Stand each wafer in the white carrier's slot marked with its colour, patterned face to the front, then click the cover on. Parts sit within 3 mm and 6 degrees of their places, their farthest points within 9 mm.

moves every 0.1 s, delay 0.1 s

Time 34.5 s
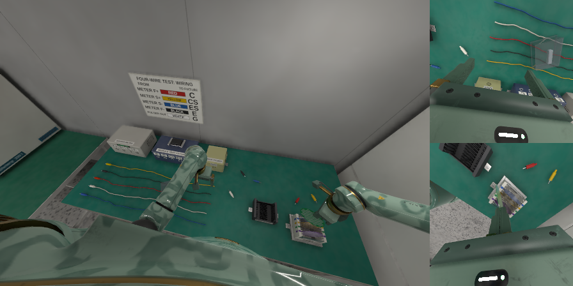C549 R607665289499600501563500578000e630560240 L480666328499600500403500523110e448614264

R518526487500464499500e497506504
R511535492500478499500
R505532498500490500500
R501523500500496500500
R500511500
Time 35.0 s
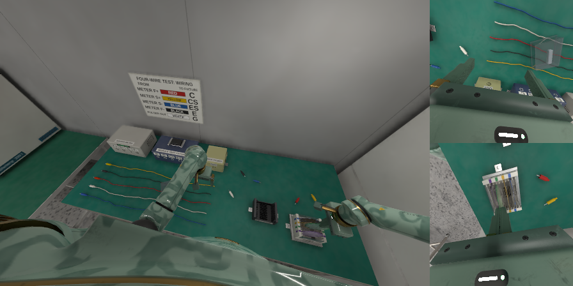C549 R614679284499600501521500598000e626566244 L480666328499600500403499523110e448614264

hold
hold
hold
hold
R500506499
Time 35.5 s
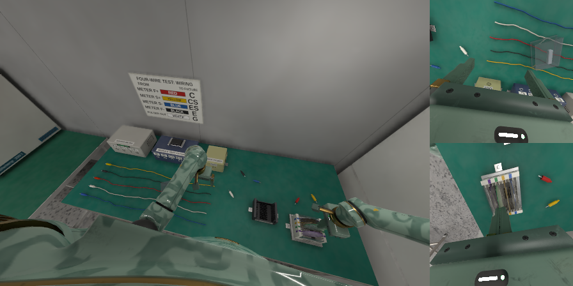C549 R614681284500600501521499598000e626567244 L480666328499600500403500523110e448614264

R499512499
R499516499
R500516500500500499500
R500516500
R500515500
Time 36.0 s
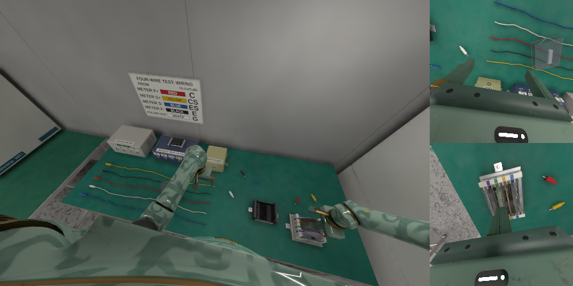C549 R614689284500600500521500598000e622573246 L480666328499600500403499523110e448614264

R500512500
R500509499
R500505500
hold
hold
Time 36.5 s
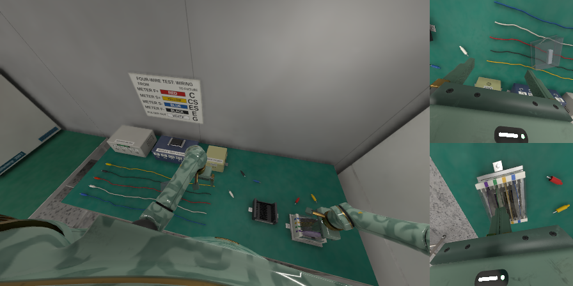C549 R614694284500600500521500598000e620576247 L480666328499600500403499523110e448614264

hold
R500499500500500500510
R500500500500500500509
hold
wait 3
R500493499 L493502501500498500460
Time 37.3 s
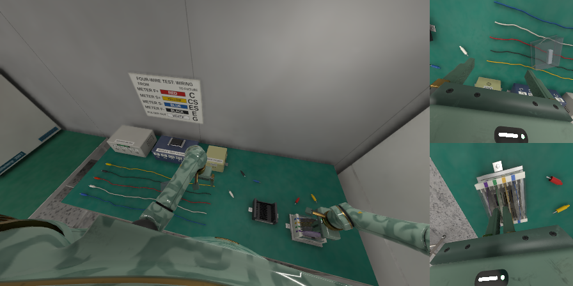C549 R614694284500600500521500598008e620576247 L480666328499600500403499523110e448614264

R500484499 L484505502500495500460
R498473500 L471510503500492500460
R494466500 L460514505500489500460
R484464498 L453517506500487499466
R473467496 L450518506500486499500
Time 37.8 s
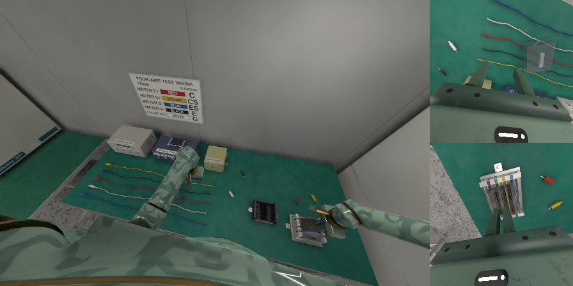C549 R612682284501600501521499598008e626566243 L467671330500600500400500509036e440614263

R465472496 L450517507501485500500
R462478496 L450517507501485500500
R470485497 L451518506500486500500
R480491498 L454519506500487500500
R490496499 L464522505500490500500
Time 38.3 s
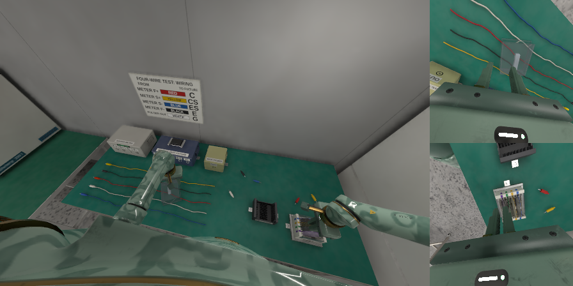C549 R596670282501600501521499598008e628562243 L441681333501600500401500483036e428613264

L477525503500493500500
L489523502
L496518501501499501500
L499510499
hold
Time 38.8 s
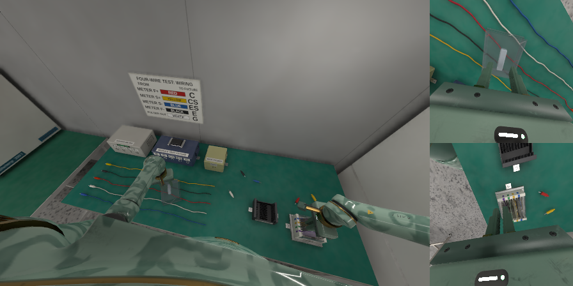C549 R595669282500600501521499598008e628562243 L432693335500600500403500474036e426612268

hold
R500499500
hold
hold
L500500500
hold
